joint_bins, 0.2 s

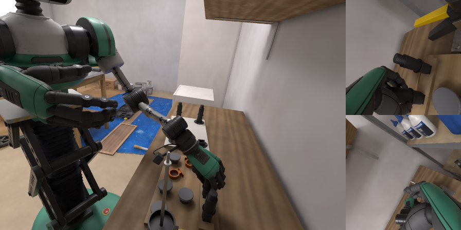R joints 17 16 -4 134 51 -71 94, 459 -52 410, 17 99 -3, 91 -17 -39, 96, tips 15 -12 123, 21 106 124, 4 106 125, -13 107 122, -28 104 102. L joints 36 13 -29 76 -5 -63 12, 639 195 82, 15 36 -92, -98 17 -9, 25, tips 15 -28 124, 21 -67 126, 3 -67 125, -12 -61 122, -27 -64 109. Torso joints 316. Base. Camera 748 -215 503, -51 75 -42, 80 59 9

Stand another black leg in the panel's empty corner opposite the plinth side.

128 128 128 128 128 128 128 255 128 128 128 128 128 128 128 128 128 128 128 128 128 128 128 130 130 130 137 132 118 124 26 128 128 128 127 129 127 129 129 128 128 128 128 128 128 128 128 128 128 128
